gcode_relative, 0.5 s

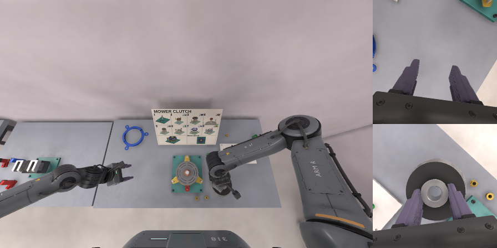R 179 -199 134, -21 -27 -94, -79 62 0, 46. L 241 320 158, 12 -33 -94, -94 -34 0, 55. Base. Head 0 67. Camera 218 0 901, 39 0 -92, 0 -100 0

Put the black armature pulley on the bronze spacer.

T1 G91 G1 X25.4 Y81.3 Z70.1 A0.0 B0.0 C0.0 S36.2
